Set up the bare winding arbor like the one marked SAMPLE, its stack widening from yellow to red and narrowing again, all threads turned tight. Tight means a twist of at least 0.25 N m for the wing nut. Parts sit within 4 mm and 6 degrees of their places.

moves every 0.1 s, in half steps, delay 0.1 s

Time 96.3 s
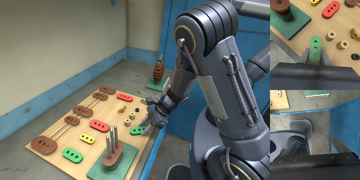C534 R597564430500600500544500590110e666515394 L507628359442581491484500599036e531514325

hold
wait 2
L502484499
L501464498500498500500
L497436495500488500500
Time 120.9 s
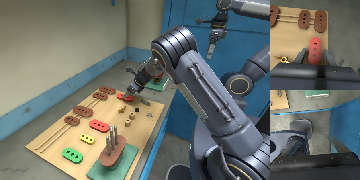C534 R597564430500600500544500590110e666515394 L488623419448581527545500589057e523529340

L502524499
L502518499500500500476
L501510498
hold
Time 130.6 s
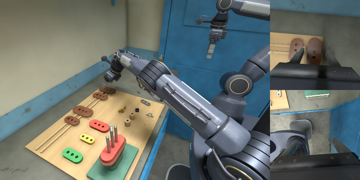C534 R597564430500600500544500590110e666515394 L457618440455587522545500589071e516557356

L501498498
L501498498500500500500
hold
hold
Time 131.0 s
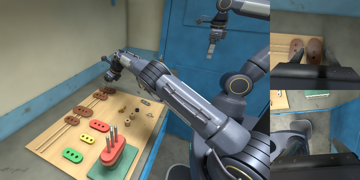C534 R597564430500600500544500590110e666515394 L457618440455586523545500589071e516557356

hold
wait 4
L502508494
L500518494
L499526496500498500500
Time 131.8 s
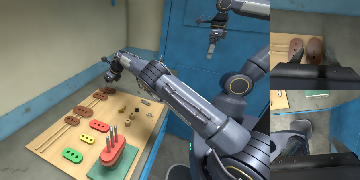C534 R597564430500600500544500590110e666515394 L458620440455587523546500589071e515557355

L501530496
L501526496
L499518496500500500476
L501510498
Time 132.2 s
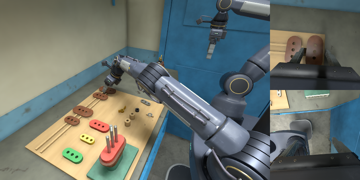C534 R597564430500600500544500590110e666515394 L457626440455587522545500589071e515560356

L501504498
hold
hold
hold
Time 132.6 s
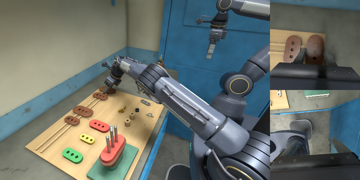C534 R597564430500600500544500590110e666515394 L457627440455587522545500589057e515561356

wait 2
L502486494502496501500
L501474488502492501500
L505456468500482500500
L511446447500472500500e497444468
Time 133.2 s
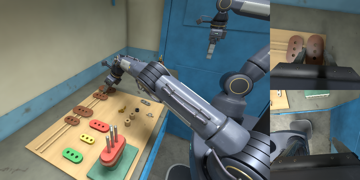C534 R597564430500600500544500590110e666515394 L457623438454586521541500591057e515558355

L514436429500468500500e498428456
L515436419500468500500
L517436413501468498500
L519440414499468498500
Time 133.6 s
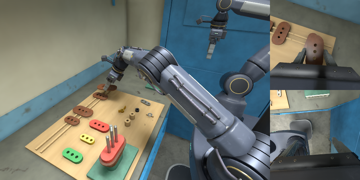C534 R597564430500600500544500590110e666515394 L460610423450586510519499598057e515543347

L517442413498466499500
L517442413498466499500
L517444411500466500500
L520444410501468498500
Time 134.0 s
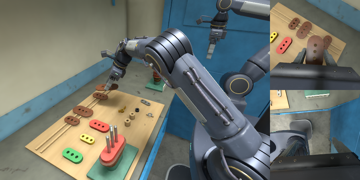C534 R597564430500600500544500590110e666515394 L464598405450586498495500600057e518529336

L518446407499468498500
L518450407498466499500
L518450407498466499500
L519452406500466500500
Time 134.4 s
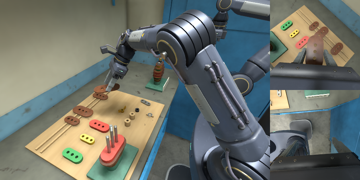C534 R597564430500600500544500590110e666515394 L468588386452586486471499596057e523519325

L519456404500466500500
L519460404501468498500
L519464404499468498500
L520466402498466499500
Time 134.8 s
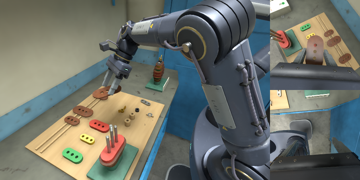C534 R597564430500600500544500590110e666515394 L472579366457587475449499586057e529511312

L520470400500466500500
L521478398501468498500
L521486398499468498500
L520494400498468499500
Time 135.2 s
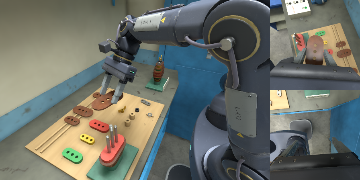C534 R597564430500600500544500590110e666515394 L476573344464587465430499571057e535507300

L519506404500466500500
L517514413500468500500
L512516437500472500500
L509512461500476500500
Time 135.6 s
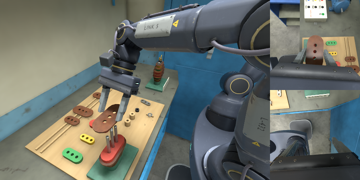C534 R597564430500600500544500590110e666515394 L480575325474587458415500552057e540504290

L505506483498486499500
L502502494
hold
hold
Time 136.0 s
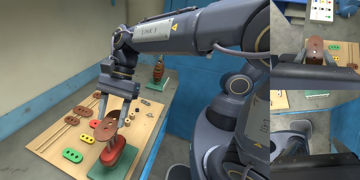C534 R597564430500600500544500590110e666515394 L481577322478587455411500545057e541504289

L501500498
L501502496
L501506496
L501510498
L500508500
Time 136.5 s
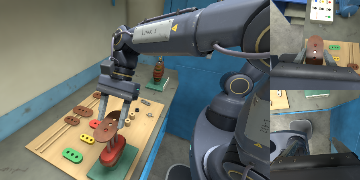C534 R597564430500600500544500590110e666515394 L481577322478587455411500545057e541504289

hold
hold
hold
L500504500
L501502498
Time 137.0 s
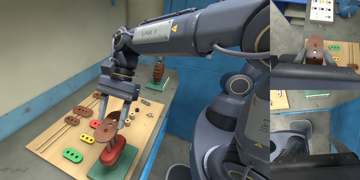C534 R598564430500600500544500590110e666515394 L481578322477586455411500545057e540505289

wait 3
L499498496
hold
L497500497
L499500498
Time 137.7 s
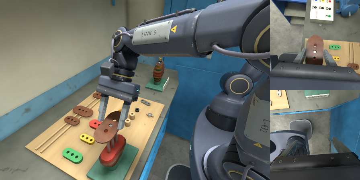C534 R597564430500600500544500590110e666515394 L481578322478587456411500545057e540505289

L498502499
L501502498
L503502497
L503500497
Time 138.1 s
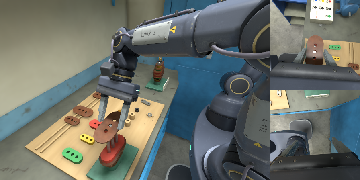C534 R597564430500600500544500590110e666515394 L481578322478587455411500545057e540505290

L504498495
L502498494
L497498495500500500500
hold
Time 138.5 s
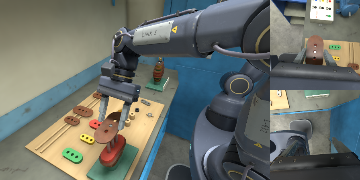C534 R597564430500600500544500590110e666515394 L481578322477587456411500545057e541504289

L495500496
L496500499
L498502499
hold
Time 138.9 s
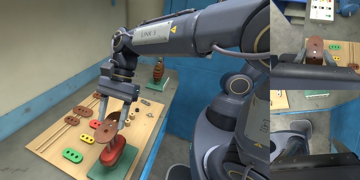C534 R598564430500600500544500590110e666515394 L481578322478587456411500545057e540505289

L503500497
L504500495
L502498494
hold
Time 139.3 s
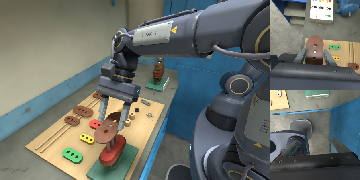C534 R597564430500600500544500590110e666515394 L481579322477587456411500545057e540505289

L499500496
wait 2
L499512496
L499524498
L499534496
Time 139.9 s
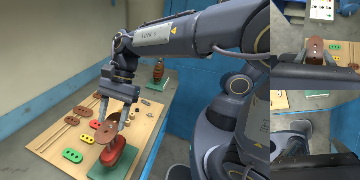C534 R598564430500600500544500590110e666515394 L481580322477587456411500545057e540505289

L499536496
L499548496
L499564496
L499570496
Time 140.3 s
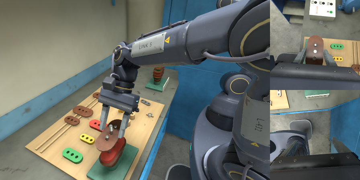C534 R598564430500600500544500590110e666515394 L481589322478587456411500545057e538505291

L499566496
L499550496
L499532496500500500514
L499516496
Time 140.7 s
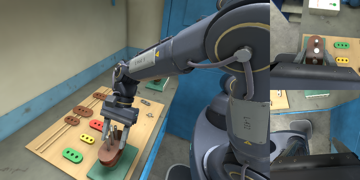C534 R597564430500600500544500590110e666515394 L481602322478587456411500545057e533508295

L499508496
L499506496
hold
hold
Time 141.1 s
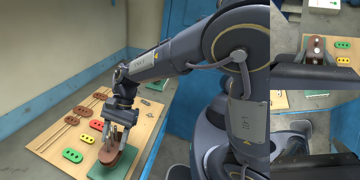C534 R597564430500600500544500590110e666515394 L481603322477587456411500545057e532508296

L499502496
hold
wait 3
L502500501
hold
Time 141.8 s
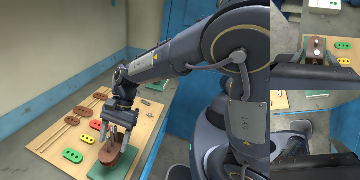C534 R597564430500600500544500590110e666515394 L480603321478587456411500545071e532508296

hold
hold
L507490510499504502500
L514480525499508502500
L519472537500520500500
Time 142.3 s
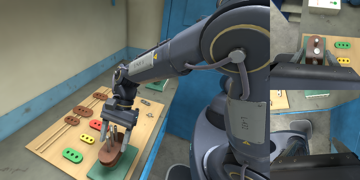C534 R597564430500600500544500590110e666515394 L481603322477587456411500546071e532508296

L519470541500532500497
L518468547500538500500
L513470549500538500500
L504476551500536500500
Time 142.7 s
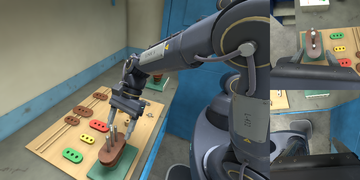C534 R597564430500600500544500590110e666515394 L484596332468586461423500564071e536506295

L495482553500538500500
L485492554500540500493
L477502552500538500489
L469512543500538500500
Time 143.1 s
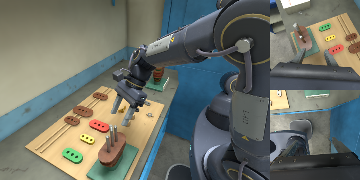C534 R597564430500600500544500590110e666515394 L483593343458586472444500583061e536506297

L462520537500538500500
L460528532500538500500
L460530530502538501500
L462534524502540501500
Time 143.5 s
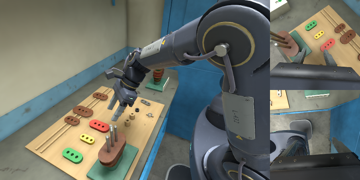C534 R597564430500600500544500590110e666515394 L476597352452586484469501595057e532508299

L462536522502540501500
L463538521500538500500
L465538521500538500500
L467540522502538501500
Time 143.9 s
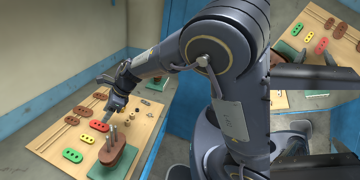C534 R597564430500600500544500590110e666515394 L467605357450587498498501600057e526511300

L469542522502538501500
L472544523500540500500
L476544524500538500500
L481538522502534501500
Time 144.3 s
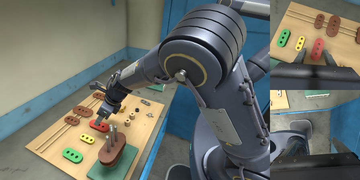C534 R597564430500600500544500590110e666515394 L460614362452587512526501597057e519516300

L487526515502528501500
L494512507502516501500
L499502502
hold
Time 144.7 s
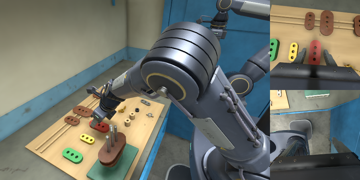C534 R597564430500600500544500590110e666515394 L457621366455587522545500590057e514521300

hold
L503508497
L503518497
L502526499
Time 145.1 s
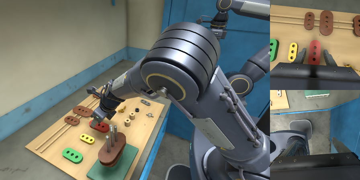C534 R597564430500600500544500590110e666515394 L457621366455587522545500589057e514521300

L502528501
L502526499
L502520499500500500476
L501510498
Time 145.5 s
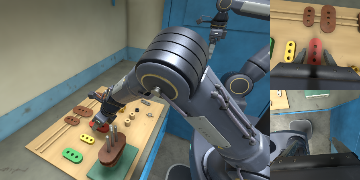C534 R597564430500600500544500590110e666515394 L457627366455587522545500589057e512523303

hold
hold
hold
hold
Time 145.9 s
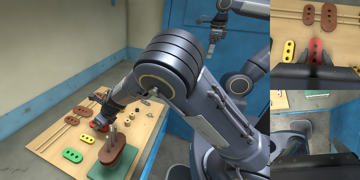C534 R597564430500600500544500590110e666515394 L457629366455587522545500590043e511524304

hold
L503484497500496500500
L504468495500490500500
L508452486500478500500
L513442477500468500500
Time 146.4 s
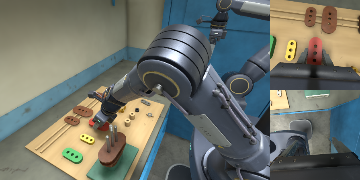C534 R597564430500600500544500590110e666515394 L457625365454587520540500592043e513522303

L517436471500462500500
L517438470500462500500
L516438467500462500500
L516440467498462499500
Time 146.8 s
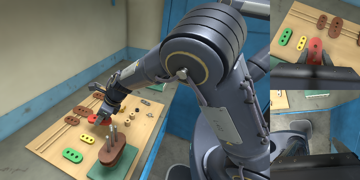C534 R597564430500600500544500590110e666515394 L461612359450587507514500599043e521515301

L518438466498460499500
L518440466500462500500
L518442466500462500500
L519442464499462502500
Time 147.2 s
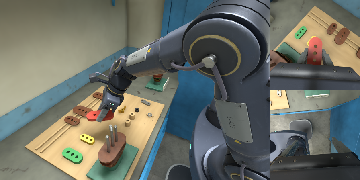C534 R597564430500600500544500590110e666515394 L464599352451587493485500599043e528510298

L517444461499462502500
L520442460500460500500
L520446458498462499500
L520448458498462499500
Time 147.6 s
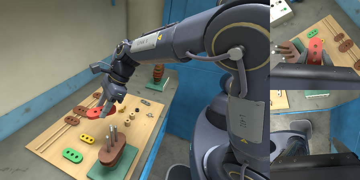C534 R597564430500600500544500590110e666515394 L468587344454586479457500590043e533507296

L523452457500462500500
L524452453500460500500
L526460447500462500500
L528468446500462500500
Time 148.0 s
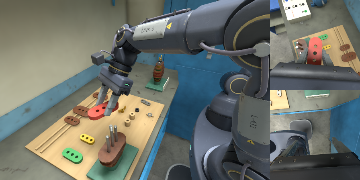C534 R597564430500600500544500590110e666515394 L473577335462586467434500575043e538505293

L529484442498462499500
L529502444498462499500
L521514456500466500500
L513518475500474500500
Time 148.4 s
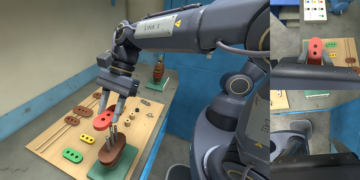C534 R597564430500600500544500590110e666515394 L479575323473586457415500553043e541504289

L506512487500484500500
hold
hold
hold
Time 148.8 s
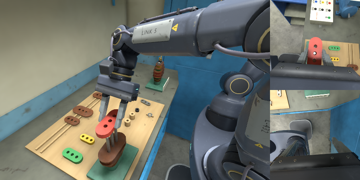C534 R597564430500600500544500590110e666515394 L480577321477586455411500545043e541504289

L502484501
L501470504
L497470518502500499500
L491482537
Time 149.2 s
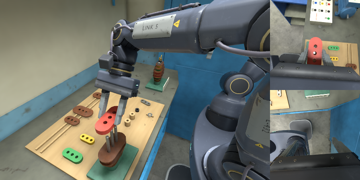C534 R597564430500600500544500590110e666515394 L480573322477587455411500545043e541504289

L485510558502500499500
L479538573502500499500
L478558575502500499500
L481568574504500499500
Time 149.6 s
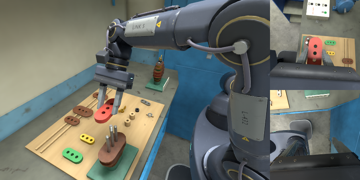C534 R597564430500600500544500590110e666515394 L476577335479588457410501545043e535506297

L483572566504500499500
L485578560504502499500
L486584554504502499500
L489586547504500499500
